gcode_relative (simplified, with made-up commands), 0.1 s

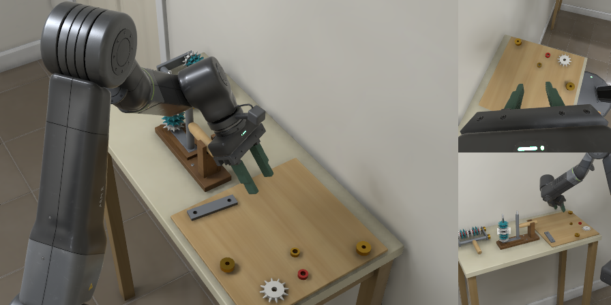R 557 -33 148, 2 -54 -84, -100 -5 0, 45. Camera -207 -527 1102, 58 43 -70, 59 -80 0

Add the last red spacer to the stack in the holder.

G91 G1 X-7.0 Y-19.6 Z-9.4 A0.0 B0.0 C-1.0 S45.3
